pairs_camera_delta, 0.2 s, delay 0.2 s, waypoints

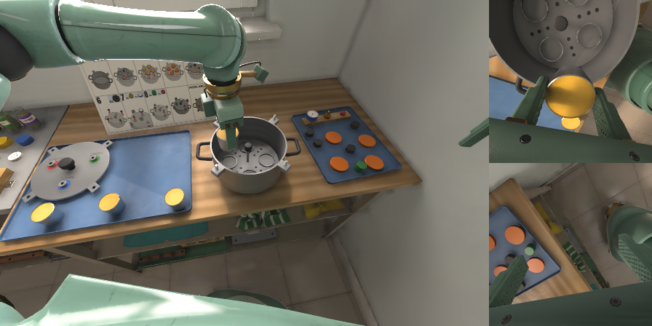R 442 5 350, 0 58 81, -13 80 -58, 110. L -40 -69 468, 0 59 81, 30 77 -56, 52. Base. Head 8 54. Camera 1315, 0 -59 -81

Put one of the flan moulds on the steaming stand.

R: position x=+0 y=-1 z=+0 rotation rx=+0.0 ry=-0.1 rz=+0.1 | L: position x=+90 y=-15 z=+48 rotation rx=+0.6 ry=+2.8 rz=+2.9 grip=-10 | base forward=+0 left=+0 turn_left=+0.0 | head pan=-0.3 tilt=-0.1
